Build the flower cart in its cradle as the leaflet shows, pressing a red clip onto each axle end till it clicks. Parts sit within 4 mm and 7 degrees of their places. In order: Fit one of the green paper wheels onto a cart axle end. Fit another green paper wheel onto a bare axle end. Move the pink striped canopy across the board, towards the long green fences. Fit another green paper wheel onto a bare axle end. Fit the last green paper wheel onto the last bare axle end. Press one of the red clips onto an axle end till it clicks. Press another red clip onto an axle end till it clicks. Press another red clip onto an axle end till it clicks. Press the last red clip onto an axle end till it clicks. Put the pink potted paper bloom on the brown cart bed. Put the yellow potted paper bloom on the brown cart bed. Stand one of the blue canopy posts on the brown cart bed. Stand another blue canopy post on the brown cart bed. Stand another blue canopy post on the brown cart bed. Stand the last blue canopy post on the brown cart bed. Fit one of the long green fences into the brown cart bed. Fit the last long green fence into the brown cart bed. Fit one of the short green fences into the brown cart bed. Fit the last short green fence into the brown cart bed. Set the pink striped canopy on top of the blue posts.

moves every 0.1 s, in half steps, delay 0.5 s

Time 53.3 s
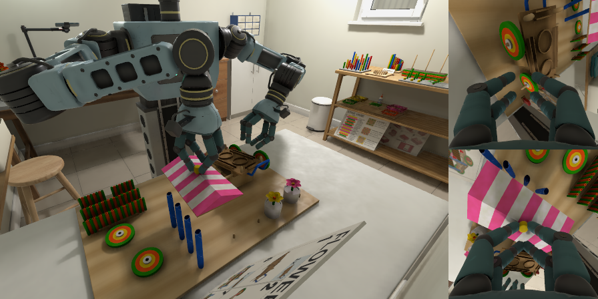C531 R488567355500600500409500541009t518488631i519513631m481506630r481495630e413530356 L521585409452580464421442479024t519520631i519480631m481480631r481519631e570550502

R447464541e454466508
R442482545
R442506545
R444526542
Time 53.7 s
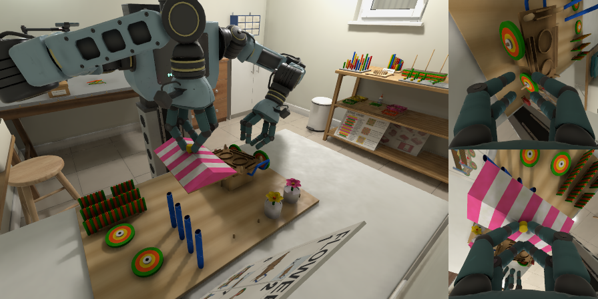C531 R484556358500600499409500541009t518488631i519513631m481506630r481495630e410520356 L521585409452580464421442479024t519520631i519480631m481480631r481519631e570550502

R450544538
R458556534
R465564529
R470570524
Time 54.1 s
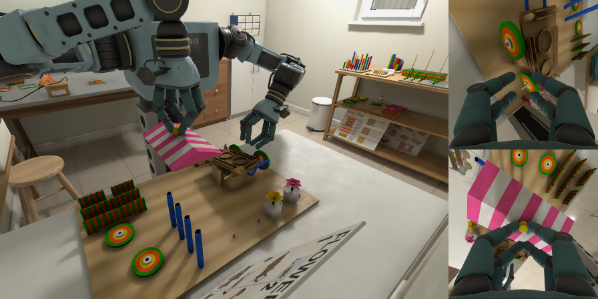C531 R477550364500600499409501541009t518488631i519513631m481506630r481495630e403514357 L521585409452580464421442479024t519520631i519480631m481480631r481519631e570550502

R475572520
R478574518
R482576515
R486576513
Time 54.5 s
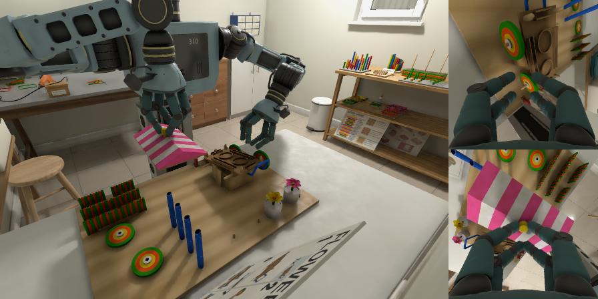C531 R469555369500600499409501541009t518488631i519513631m481506630r481495630e395516358 L521585409452580464421442479024t519520631i519480631m481480631r481519631e570551502

R488576509
R492576507
R493578505
R494578506
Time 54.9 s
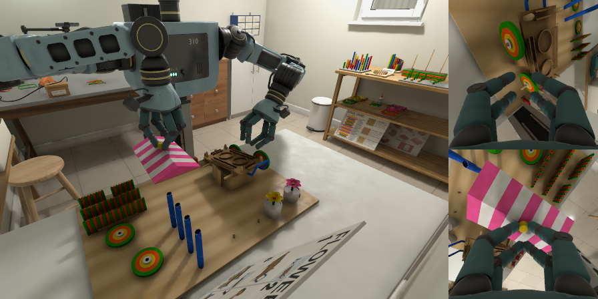C531 R465566373500600500409500541009t518488631i519513631m481506630r481495630e390521359 L521585409452580464421442479024t519520631i519480631m481480631r481519631e570551502

R495572504
R496560502
R496544502
R499528502t500511495i500479489
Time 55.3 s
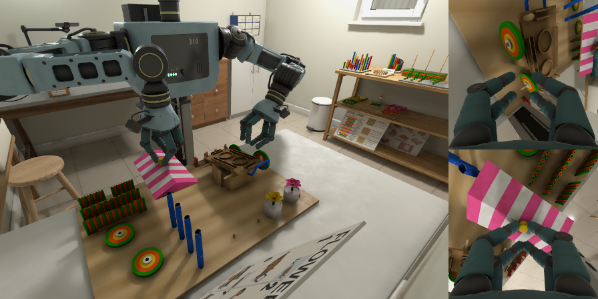C531 R463578374500600500409500541009t518488631i519513631m481506630r481495630e388525360 L521585409452580464421442479024t519520631i519480631m481480631r481519631e570551502

hold
R499506502
hold
hold
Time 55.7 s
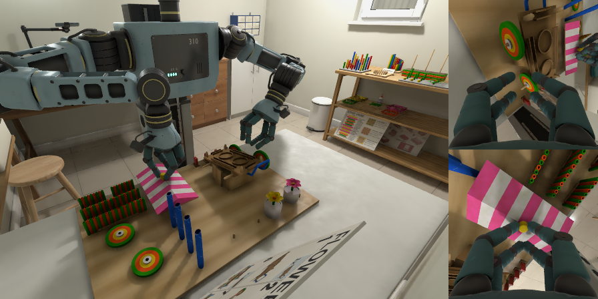C531 R463588374500600500409500541009t518488631i519513631m481506630r481495630e388529360 L521585409452580464421442479024t519520631i519480631m481480631r481519631e570551502

hold
Rt500506498i500490496m500491496r500508496
R499498502t500501500i500501500m500501500r500501500
R499496502t500498500i500502500m500502500r500498500
